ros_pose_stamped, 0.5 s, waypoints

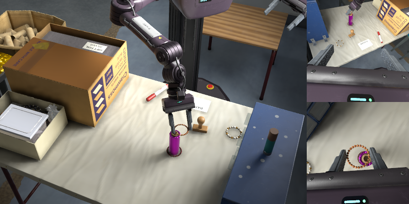R 677 -386 895, 53 -6 -85, -11 -99 0, 54. L 494 96 1138, 16 -82 -54, -97 -23 6, 110. Camera 1508 -808 1958, -66 25 -71, 36 93 -1
right_pose: {position: {x: 0.6774, y: -0.3864, z: 0.8950}, orientation: {x: 0.959, y: -0.055, z: 0.277, w: 0.015}}
right_gripper: {position: 0.0538}
left_pose: {position: {x: 0.4940, y: 0.0955, z: 1.1383}, orientation: {x: 0.698, y: -0.534, z: 0.356, w: 0.318}}
left_gripper: {position: 0.1100}

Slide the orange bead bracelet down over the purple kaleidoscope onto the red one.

right_pose: {position: {x: 0.6675, y: -0.4067, z: 0.8950}, orientation: {x: 0.957, y: -0.088, z: 0.275, w: 0.024}}
right_gripper: {position: 0.0480}
left_pose: {position: {x: 0.4945, y: 0.0964, z: 1.1380}, orientation: {x: 0.698, y: -0.534, z: 0.356, w: 0.318}}
